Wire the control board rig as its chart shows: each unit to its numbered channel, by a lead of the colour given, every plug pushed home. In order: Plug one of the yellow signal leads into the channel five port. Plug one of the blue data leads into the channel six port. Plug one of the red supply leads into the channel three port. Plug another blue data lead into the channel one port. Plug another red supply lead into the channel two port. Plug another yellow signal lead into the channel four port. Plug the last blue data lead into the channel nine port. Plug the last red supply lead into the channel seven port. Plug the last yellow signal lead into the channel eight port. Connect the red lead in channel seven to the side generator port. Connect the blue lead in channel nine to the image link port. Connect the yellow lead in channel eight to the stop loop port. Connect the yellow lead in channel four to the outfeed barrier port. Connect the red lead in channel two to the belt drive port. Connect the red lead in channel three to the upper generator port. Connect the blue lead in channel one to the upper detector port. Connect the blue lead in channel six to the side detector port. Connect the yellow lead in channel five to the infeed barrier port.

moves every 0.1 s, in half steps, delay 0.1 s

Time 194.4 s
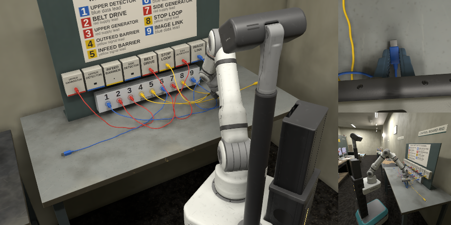C533 R559734627545587522544500410016e540619547

hold
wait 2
R494478498
R489456496500498500500
R482432490502492501500
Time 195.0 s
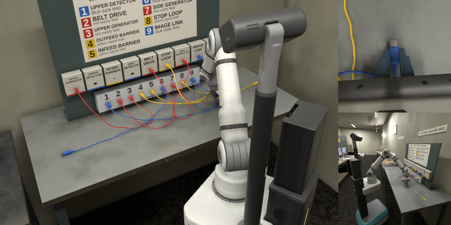C533 R558731627545587522544500410015e540619546

R480424478500486500500
R479420457500480500500
R477426435500476500500
R474448413500474500500
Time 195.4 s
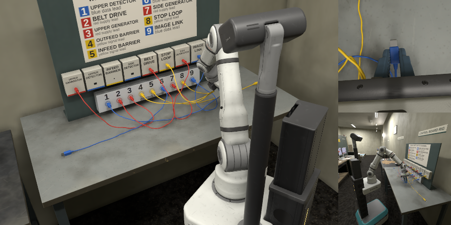C533 R554716620542587527554500416015e540611534

R467470403498474499500
R449484407498474499500
R429486417498476499500
R412486428499476502500
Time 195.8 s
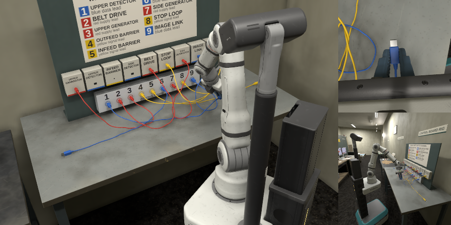C533 R546710601537586535569500428015e541602512

R405486439499474502500
R400486446499474502500
R398486447498474499500
R396486446498474499500
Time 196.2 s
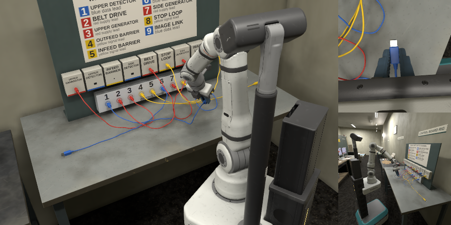C533 R526707589530586541581500441015e540599499

R396486446499474502500
R397486449499474502500
R397486449499474502500
R395484448497476501500
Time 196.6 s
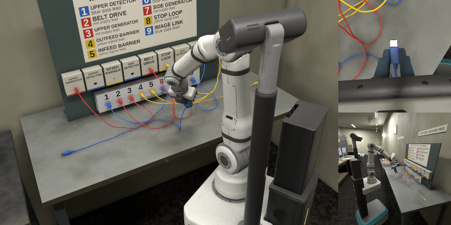C533 R505703577522586546591500458015e541599493

R394484446497476501500
R394486446499474502500
R395486448499474502500
R396486446500474500500
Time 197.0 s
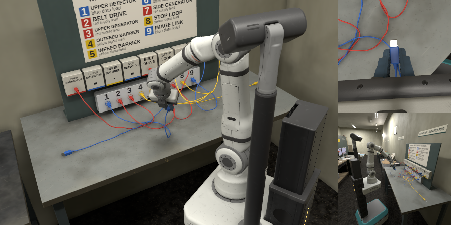C533 R484700566513586549597500474015e539599491

R393484449498474499500
R389482459497474501500
R387478473499474502500
R386476495499474502500
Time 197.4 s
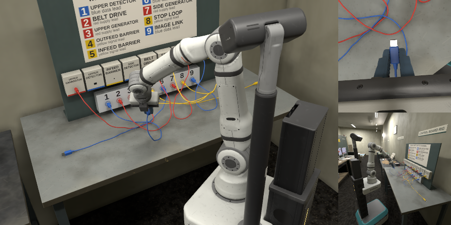C533 R463696556504587550600500492015e534599492

R388472520500474500500
R397468544500474500500
R406466561499474502500
R411466571499474502500
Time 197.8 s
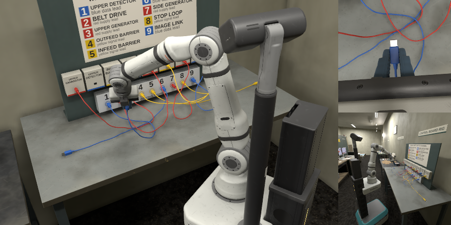C533 R441690561495587550599499511015e522602496

R414468575501474503500
R415472577502474501500
R417476578502474501500
R422488583499474502500
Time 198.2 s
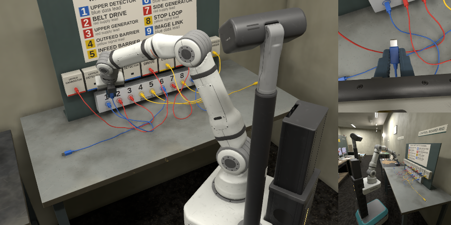C533 R423684576486587548596499529015e511606504

R426500583499476502500
R438512578501480503500
R452522568502484501500
R467524554502490501500
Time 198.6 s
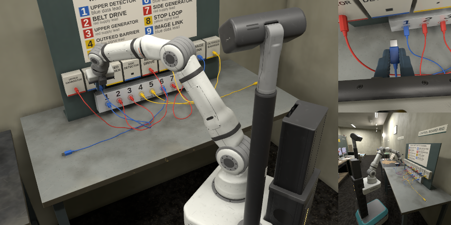C533 R409685592479587544590500544015e499615516

R478520539
R489512521
hold
hold
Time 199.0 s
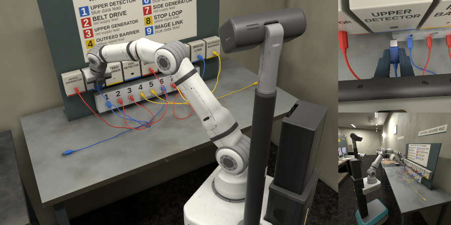C533 R405688599477587544589500546015e494621522

hold
hold
R499500504498500499500
R497500508
R497500509496500499500
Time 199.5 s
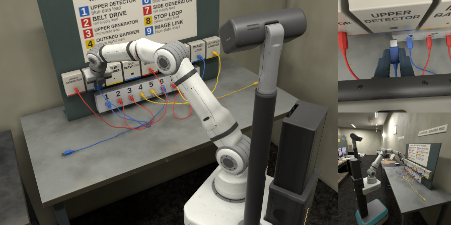C533 R404688599477587544589500546015e494621522

R497500509
R497500509496500499500
R497500509
R497498509496500499500
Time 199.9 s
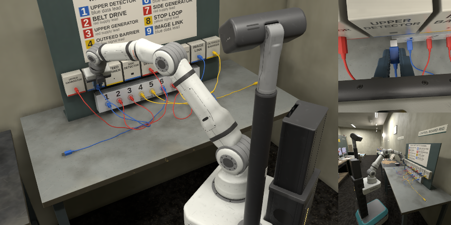C533 R404688601478588542589500546015e492623524

R497498509
R497500509
R497500509
R497498509
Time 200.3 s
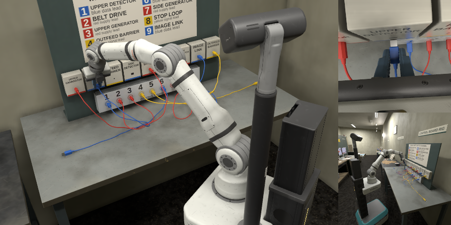C533 R403688603479589541589500546015e491625526

R495500509
R495500509
R494500511
R494500513
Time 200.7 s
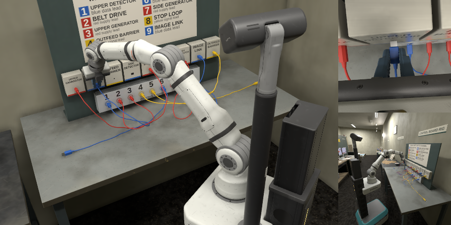C533 R402688605479589540589500546015e490627527

R493500515
R493500515
R492500516
R492500518
